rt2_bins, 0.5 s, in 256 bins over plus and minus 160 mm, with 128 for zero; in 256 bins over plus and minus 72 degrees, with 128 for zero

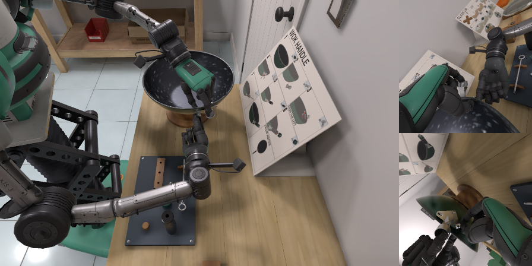R 464 -145 128, 8 90 42, 20 40 -89, 0, tips 15 46 120, 21 51 125, 6 43 70, -10 41 62, -21 39 56. L 478 -152 163, 12 -20 -97, -47 85 -23, 22, tips 14 -22 124, 15 -74 125, 6 -45 63, -10 -43 56, -22 -41 51. Base. Camera 341 -604 646, 17 60 -78, 96 -29 -1

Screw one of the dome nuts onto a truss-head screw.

0 128 128 128 128 129 129 255 129 137 123 129 119 122 128 128 124 128 129 125 127 128 126 128 128 128 128 128 128 237 128 128 128 128 128 128 128 128 128 128 128 128 128 128 128 128 128 128
